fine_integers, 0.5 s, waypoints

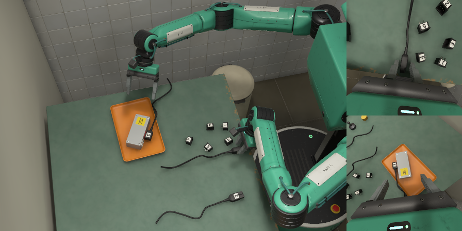R 805 -120 158, 20 52 -83, 92 -39 -3, 91. L 451 102 38, 27 2 -96, 8 -100 0, 32. Camera 800 859 1577, -6 -52 -85, -99 14 -1
80517,-11991,15777,-22688,-14901,-6724,9066,45133,10179,3844,-30973,-1192,-4214,3163

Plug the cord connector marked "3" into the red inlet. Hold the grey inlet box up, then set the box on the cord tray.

80562,-12021,15760,-22677,-14904,-6726,9066,45621,10228,2453,-30946,-1179,-4019,3163
